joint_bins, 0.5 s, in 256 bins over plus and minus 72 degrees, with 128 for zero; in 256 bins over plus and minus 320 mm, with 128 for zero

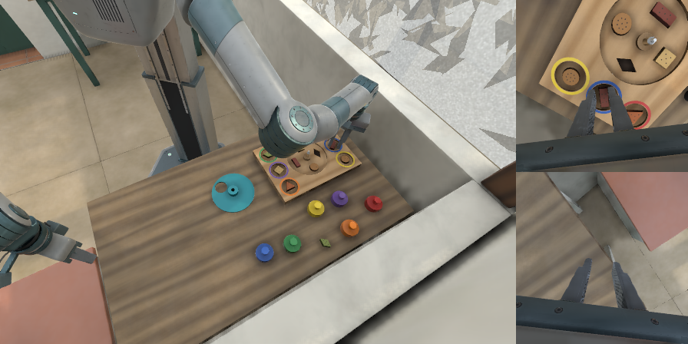R joints 75 0 -100 62 -99 75 -113, 656 74 100, 0 0 -100, -5 -100 0, 38. L joints 61 41 128 100 115 78 23, 62 724 52, 0 0 -100, -10 -99 0, 23. Torso joints 892. Base. Camera 681 547 804, -49 -9 -87, -23 97 3

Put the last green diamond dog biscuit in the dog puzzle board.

128 128 128 129 128 128 128 76 147 112 118 123 117 117 180 74 128 128 128 128
